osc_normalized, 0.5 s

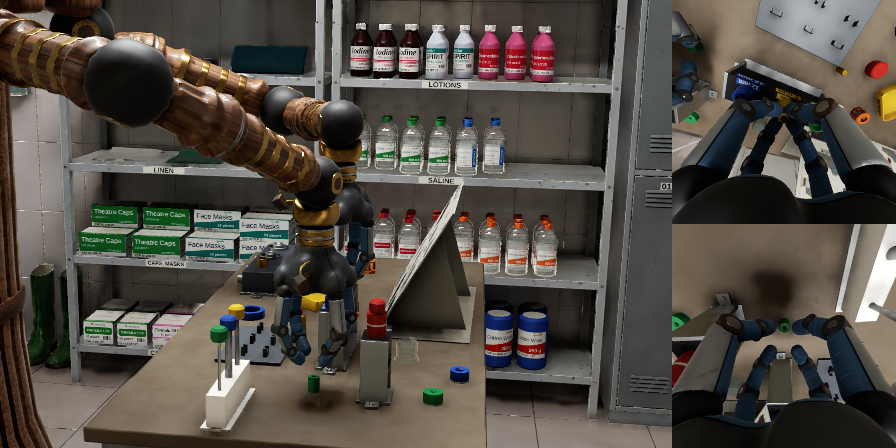R 634 -164 71, 0 0 -100, -67 74 0, 39, tips 0 -30 179, 29 0 179, 0 29 179, -29 0 179. L 645 35 142, 0 0 -100, -92 39 0, 13, tips 0 15 178, 16 0 178, 0 -17 178, -17 0 177. Base. Camera 872 -1638 601, -14 97 -21, 99 14 1

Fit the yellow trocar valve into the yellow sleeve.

[0.003, 0.004, -0.211, 0.000, 0.000, 0.000, 0.71, 0.000, 0.036, -0.010, -0.051, 0.000, -0.016, 0.000, -0.045, -0.016, 0.051, 0.000, -0.016, 0.002, 0.000, 0.013, 0.000, 0.000, 0.000, 0.84, 0.000, 0.099, 0.052, 0.115, -0.006, 0.065, -0.011, -0.127, 0.071, -0.110, 0.006, 0.059, 0.000, 0.000, 0.000]
